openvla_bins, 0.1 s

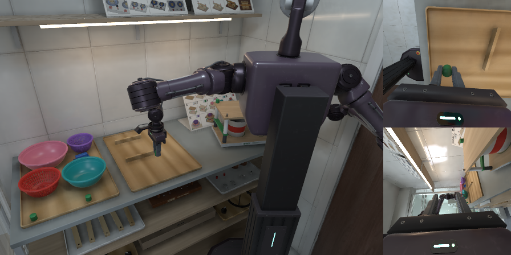R 498 -105 1285, -97 -16 19, -4 87 50, 44. L -165 118 1225, -3 88 47, -47 -43 77, 23. Base. Camera 823, 2 -88 -48

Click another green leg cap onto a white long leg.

128 128 128 128 128 128 102 143 118 136 128 131 131 0 128 128 128
